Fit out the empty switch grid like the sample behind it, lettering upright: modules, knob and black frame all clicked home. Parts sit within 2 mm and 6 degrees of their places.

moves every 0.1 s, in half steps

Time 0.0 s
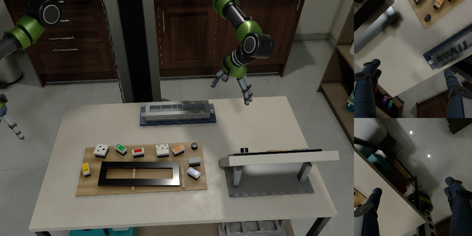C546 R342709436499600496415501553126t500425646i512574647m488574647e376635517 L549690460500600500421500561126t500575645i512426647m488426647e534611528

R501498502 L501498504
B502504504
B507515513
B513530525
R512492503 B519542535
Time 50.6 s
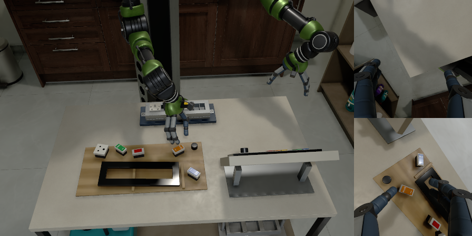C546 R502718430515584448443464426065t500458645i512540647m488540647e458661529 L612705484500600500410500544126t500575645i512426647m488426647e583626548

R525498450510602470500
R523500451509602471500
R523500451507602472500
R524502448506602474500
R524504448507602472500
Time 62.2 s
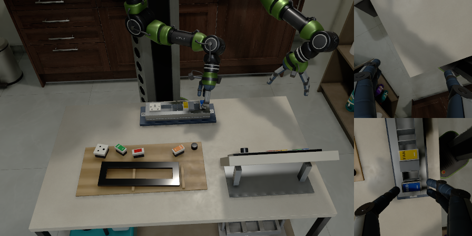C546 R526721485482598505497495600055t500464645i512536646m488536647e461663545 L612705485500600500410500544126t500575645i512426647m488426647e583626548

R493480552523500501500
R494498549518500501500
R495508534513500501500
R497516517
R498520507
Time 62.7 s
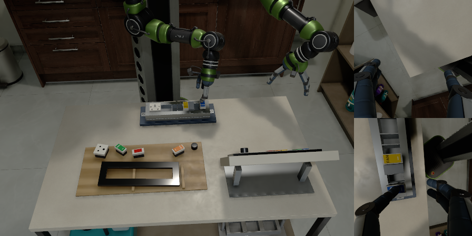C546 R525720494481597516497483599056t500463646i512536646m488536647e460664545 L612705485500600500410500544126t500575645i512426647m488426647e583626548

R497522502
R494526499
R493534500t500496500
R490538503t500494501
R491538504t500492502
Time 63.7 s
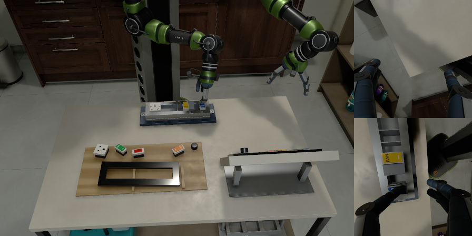C546 R525723493482598513497487599051t500468644i512536646m488536647e460664546 L612705485500600500410500544126t500575645i512426647m488426647e583625547

R495506506t500479503i500504500m500504500
R498486504508500501500t500478502
R492472499505508494500t500478502
R480464490503522483500t500482500
R456466480498546470500t500502499
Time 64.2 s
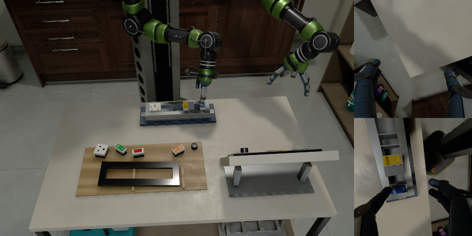C546 R524719492489598516504484599078t500444646i512540646m488540646e458664546 L612706484500600500410500544126t500575645i512426647m488426647e583626547

R434474471493568456500t500511499
R422484465487584452500t500512499
R421490463485594452500t500508499
R427496464485600459500t500504500
R430502465484602465500
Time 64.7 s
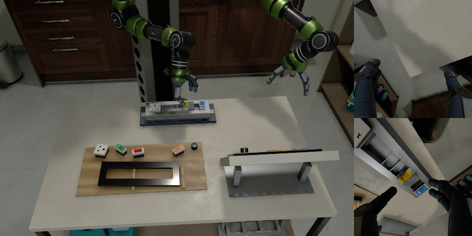C546 R509716484529596501559481579065t500458645i512540646m488540646e443664558 L612705485500600500410500544126t500575645i512426647m488426647e583626548

R434502467486604471500
R435502468487606475500
R436502470491608477500
R435502468495608479500
R436502467499608478500
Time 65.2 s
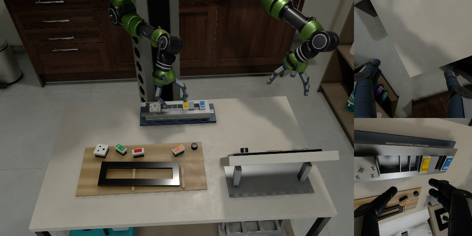C546 R495717476534588467594470516065t500458646i512540646m488540646e439662565 L612705485500600500410500544126t500575645i512426647m488426647e583626547

R437502464504608478500
R436502463507608475500
R433502462510606473500
R429500460512604466500
R426500460513602463500
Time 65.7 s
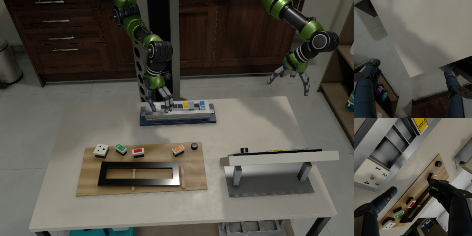C546 R481717466519586452568453444065t500458646i512540646m488540646e445663562 L612705485500600500410500544126t500575645i512426647m488426647e583626547

R422500458512602459500
R421502456511602457500
R420502455507600455500
R419502453506600454500
R417502454503598453500
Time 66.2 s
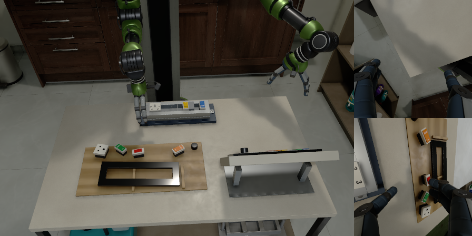C546 R464718456509585448494448415065t500458646i512540646m488540646e450664557 L612705485500600500410500544126t500575645i512426647m488426647e583626548

R416500452500598453500
R417500454496600454500
R416500452494600455500
R416502452495602456500
R412502450498602460500
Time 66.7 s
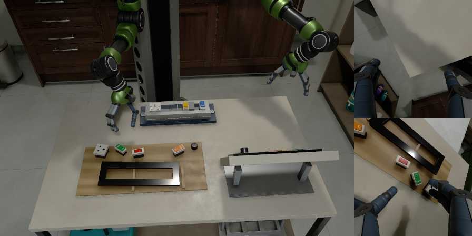C546 R446718444497583445423463449065t500458646i512540646m488540646e451664552 L612705485500600500410500544126t500575645i512426647m488426647e583626548

R410504447505602459500
R408508446515598459500
R411516446525588460500
R417526451532576459500
R440532465530554466500
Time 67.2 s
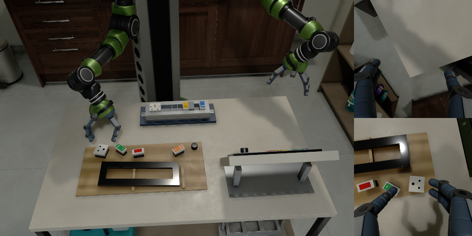C546 R427722433491593465401494508065t500458646i512540646m488540646e446663537 L612705484500600500410500544126t500575645i512426647m488426647e583626548

R463532480524536475500
R485526493515518487500
R496520501
R500514503
hold
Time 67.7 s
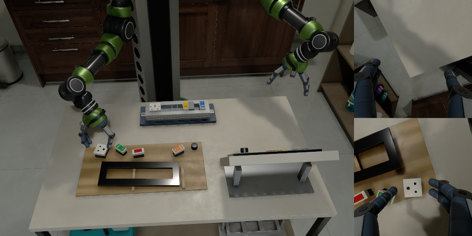C546 R424728431495596474402501519065t500458646i512540646m488540646e441661528 L612705485500600500410500544126t500575645i512426647m488426647e583626548

R501504502
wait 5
R501498504
hold
R502498503
hold
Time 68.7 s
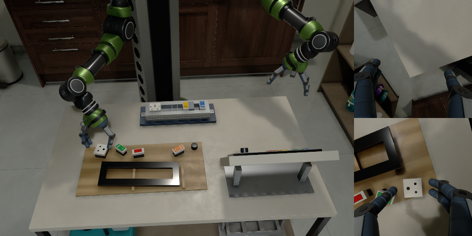C546 R424728431495596474402500519065t500458646i512540646m488540646e441661528 L612705484500600500410500544126t500575645i512426647m488426647e583626548

hold
R503512508t500505500i500495500m500495500
R504528512
R504536512t500505500i500495500m500495500
R502532506500500503500t500505500i500495500m500495500
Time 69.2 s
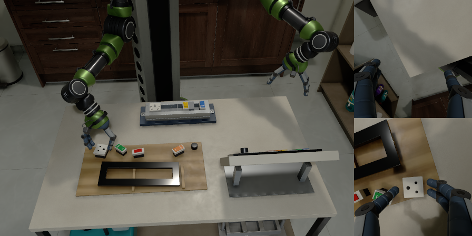C546 R425732432495596474402500519056t500463646i512536646m488536647e442661529 L612705484500600500410500544126t500575645i512426647m488426647e583626548

R501522504t500505500i500495500m500495500
Rt500505500i500495500m500495500
Rt500505500i500495500m500495500
Rt500505500i500495500m500495500
Rt500501500i500499500m500495500
R501498502t500505498i500497499m500497499
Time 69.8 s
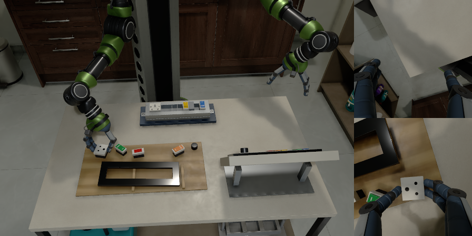C546 R425735432494596474402499519043t500469646i512530647m488529647e442661529 L612705484500600500410500544126t500575645i512426647m488426647e583626548

Rt500515496i500490498m500490498
Rt500523492i500483495m500484495
Rt500524492i500481495m500482495
R500494503i500480494m500480494
R500476503
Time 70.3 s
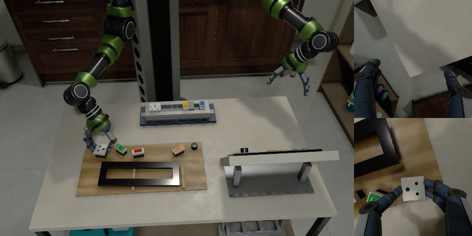C546 R425735432494596474402499519040t500472645i512529646m488529647e442661528 L612705484500600500410500544126t500575645i512426647m488426647e583626548

R501452504498498501500
R511430512487486512500
R524418522475470523500
R538426535465448538500
R548440542463430544500
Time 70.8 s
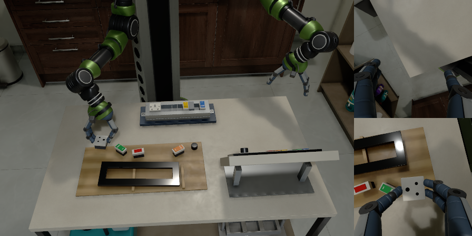C546 R427722435488592461401489505040t500472645i512529646m488529646e446663538 L612705484500600500410500544126t500575645i512426647m488426647e583626548

R554460547471414548500
R556472546483406547500
R555482544496402545500
R553490543506402545500
R552494541514404547500
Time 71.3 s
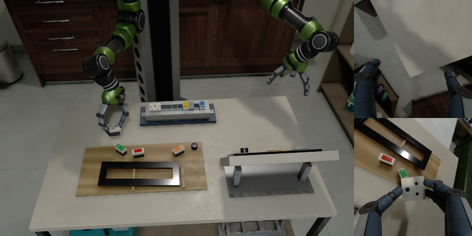C546 R439715444493581442429456446040t500472645i512529646m488529646e451664551 L612705485500600500410500544126t500575645i512426647m488426647e583626547

R552496541515404548500
R552496541513406552500
R552496544510406552500
R552496544506406552500
R552496544505404551500
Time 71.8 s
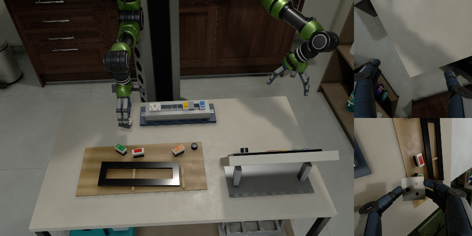C546 R451715453501585447501447415040t500472645i512529646m488529646e451664554 L612705485500600500410500544126t500575645i512426647m488426647e583626548

R551498542502404550500
R549498541501404549500
R547498537497402547500
R544498537497402544500
R543496535497400540500
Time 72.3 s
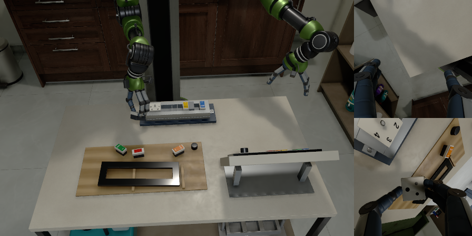C546 R461715462508586449573461445040t500472645i512529646m488529646e447663564 L612705485500600500410500544126t500575645i512426647m488426647e583626548

R539496533499398536500
R538498532502396533500
R537498530505396531500
R536498528507396530500
R536498528510396527500
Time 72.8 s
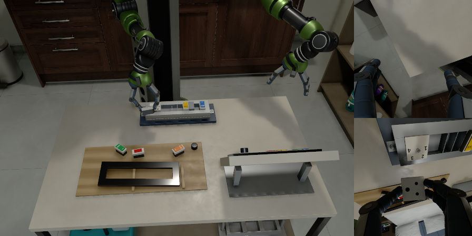C546 R470714469521590462598483515040t500472645i512529646m488529646e442661572 L612705485500600500410500544126t500575645i512426647m488426647e583626547

R536498528514396529500
R537498527516398533500
R539498526520400537500
R540500528522402541500
R543500528523404545500
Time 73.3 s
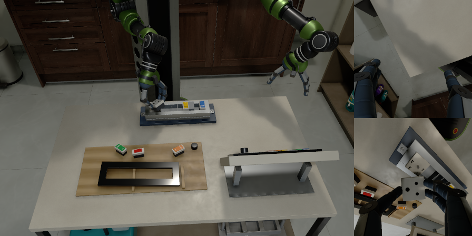C546 R478715475515598490562499578040t500472645i512529646m488529646e440661571 L612705485500600500410500544126t500575645i512426647m488426647e583626547

R545502531522408551500
R545504531519414550500
R540508531518424549500
R532510524513442538500
R523514518507462527500
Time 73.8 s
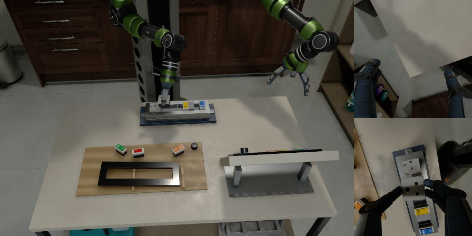C546 R487716482480598503506498600040t500472645i512529646m488529646e441663562 L612705485500600500410500544126t500575645i512426647m488426647e583626547

R511514512503480515500
R505516506
R500514503
R498510501
hold
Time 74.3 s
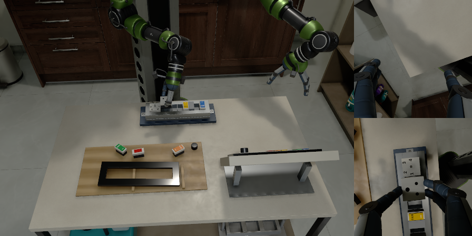C546 R488719483473596502497497600040t500472645i512529646m488529646e441663560 L612705485500600500410500544126t500575645i512426647m488426647e583626548

hold
hold
hold
Rt500522493
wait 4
R498500501
hold
hold
R498510501498498497500
R498520501
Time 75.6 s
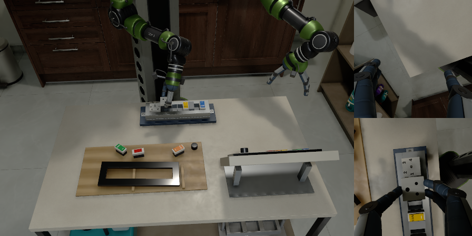C546 R488720483474596502497497600040t500472645i512529646m488529646e441663561 L612705485500600500410500544126t500575645i512426647m488426647e583626547

R497526502499498496500
R498526501
R498524501499500498500
R500522500
R500514503
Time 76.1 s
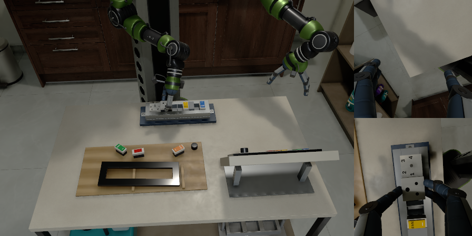C546 R488726483475597501496498600040t500472645i512529646m488529646e440663561 L612705485500600500410500544126t500575645i512426647m488426647e583626547

hold
hold
hold
Rt500516496i500485496m500484496
Rt500506499i500495499m500495499
R498500501t500499500i500501500m500501500
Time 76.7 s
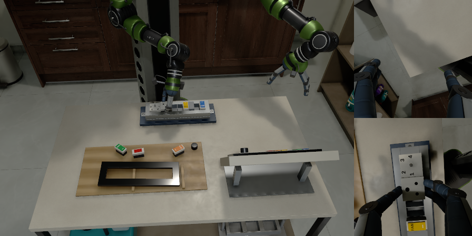C546 R488727483475597501496498600041t500471645i512529646m488529646e440663561 L612705485500600500410500544126t500575645i512426647m488426647e583626547

R498498501t500498500i500502500m500502500
R498488501t500497500i500503500m500503500
R498474501t500497500i500504500m500504500
R499462508507500500500t500494500i500505500m500506500
R497456517514500499500m500504500
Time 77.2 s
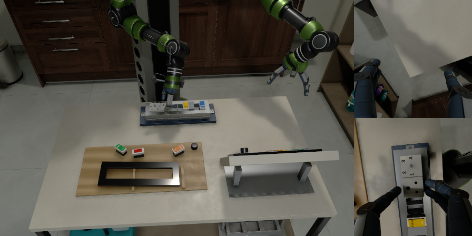C546 R488723483475597501496498600051t500466645i512534646m488534647e440663562 L612705485500600500410500544126t500575645i512426647m488426647e583626547

R495466538522500499500
R493482552523500501500m500501500
R494498549518500501500
R496508535513500501500
R497514517
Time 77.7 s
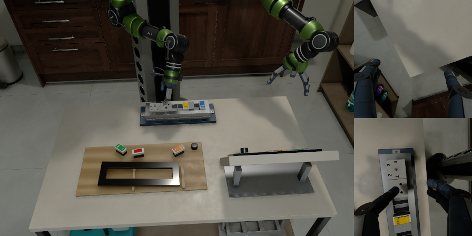C546 R487720491475596515496484599056t500463645i512536646m488536646e439663562 L612705485500600500410500544126t500575645i512426647m488426647e583626547

R498520507
R498524501
R497526500
R496526501
R492530503t500498501
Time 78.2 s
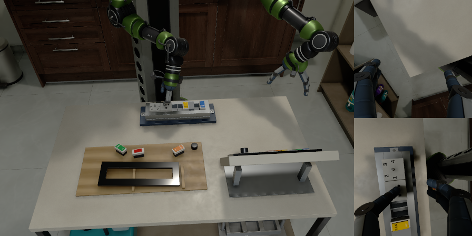C546 R486723491475596515496484599053t500466644i512536646m488536646e439663562 L612705485500600500410500544126t500575645i512426647m488426647e583626547

R494530505t500496502
Rt500494502
Rt500492503
Rt500490503
Rt500489504
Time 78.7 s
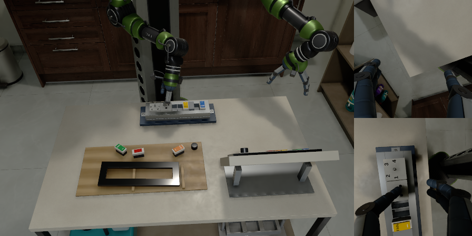C546 R486724491476596512496487599050t500468643i512536646m488536646e439663563 L612705485500600500410500544126t500575645i512426647m488426647e584625547

R494522509t500485504i500503500m500503500
R497504510t500481503i500505500m500504500
R498486507t500479503i500504500m500504500
R494472495505508496500t500480502
R488462477496518491500t500483500
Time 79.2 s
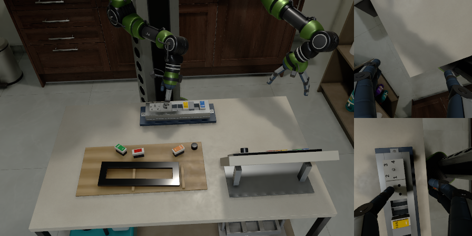C546 R486721491477596514498485599074t500449647i512540646m488540646e439663563 L612705485500600500410500544126t500575645i512426647m488426647e584625547

R475464452483540483500t500501499
R461472427470558475500t500509499
R451484409459572468500t500511499
R449492399454578467500
R447500390455584469500
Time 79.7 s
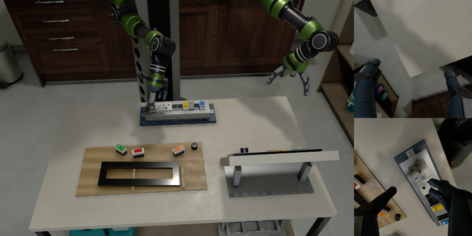C546 R478717473500600496542504590065t500458646i512540646m488540646e441662566 L612705485500600500410500544126t500575645i512426647m488426647e583626548

R446502381461588474500
R444504372472590478500
R442504366483588483500
R441506362502582489500
R443510364518574494500
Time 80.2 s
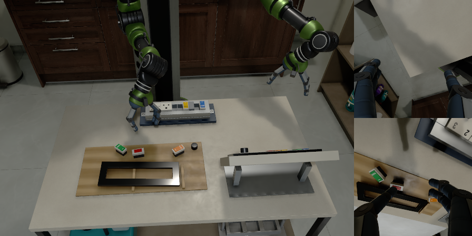C546 R467718444506598480589504546065t500458646i512540646m488540646e451664550 L612705485500600500410500544126t500575645i512426647m488426647e583626547

R449520379529562499500
R458528402532548504500
R472532438528530504500
R485530466521516505500
R496526491
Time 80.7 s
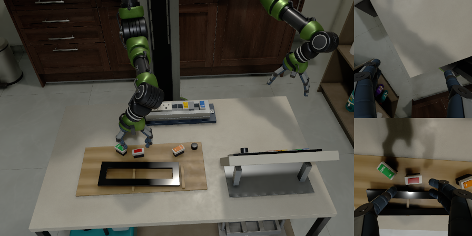C546 R460725427501600499598499519065t500458646i512540646m488540646e458657516 L612705484500600500410500544126t500575645i512426647m488426647e583626548

R497518500504502502500
R500512503
R500508503
R501504502
hold
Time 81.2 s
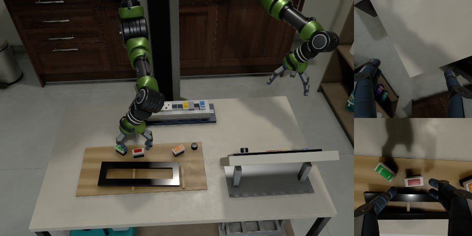C546 R460728427500600500598500518065t500458646i512540646m488540646e459656514 L612705484500600500410500544126t500575645i512426647m488426647e583626548

hold
hold
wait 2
R502516506t500505500i500495500m500495500
R504532509498498501500
R504538512t500505500i500495500m500495500
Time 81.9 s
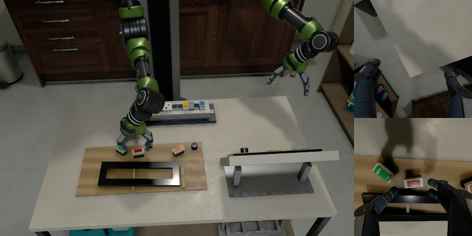C546 R461730428500600500598500519059t500461646i512537646m488537647e459656514 L612705484500600500410500544126t500575645i512426647m488426647e583626548

R503532508500498500500t500505500i500495500m500495500
R501522504t500505500i500495500m500495500
Rt500505500i500495500m500495500
Rt500505500i500495500m500495500
Rt500505500i500495500m500495500
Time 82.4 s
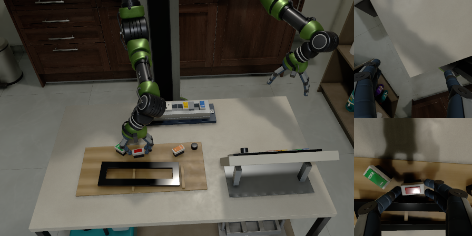C546 R461735428500600500598500520045t500468646i512530646m488531647e459656513 L612705484500600500410500544126t500575645i512426647m488426647e583626548

Rt500502500i500495500m500495500
Rt500505498i500497499m500497499
Rt500515496i500491498m500490498
Rt500523492i500484495m500484495
Rt500524492i500482495m500482495
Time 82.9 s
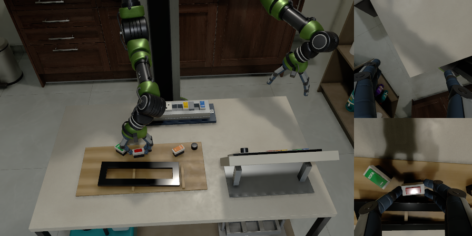C546 R461735428500600500598500520040t500472645i512529646m488529647e459656513 L612705484500600500410500544126t500575645i512426647m488426647e583626548

R500496503i500481494m500480494
R500478503
R501456504497498500500
R511424519486490498500i500481495
R522406541474478494500
